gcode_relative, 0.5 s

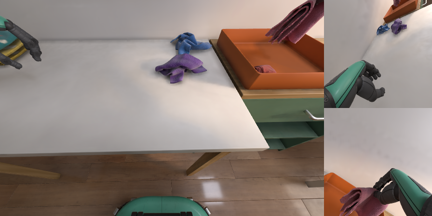R 730 -482 1005, 59 3 -81, 81 3 59, 2, tips 13 38 124, 22 54 127, 5 56 127, -13 49 123, -28 49 109. L 548 383 906, 3 -3 -100, -75 66 -4, 32, tips 15 -23 125, 21 -70 125, 4 -70 125, -12 -71 122, -28 -72 109. Base. Head 0 32. Camera 245 0 1087, 59 0 -80, 0 -100 0

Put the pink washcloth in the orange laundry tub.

T1 G91 G1 X20.8 Y-51.6 Z-21.0 A0.2 B-2.7 C-1.8 S0.0
T2 G91 G1 X0.0 Y0.0 Z0.0 A0.0 B0.0 C0.0 S32.0
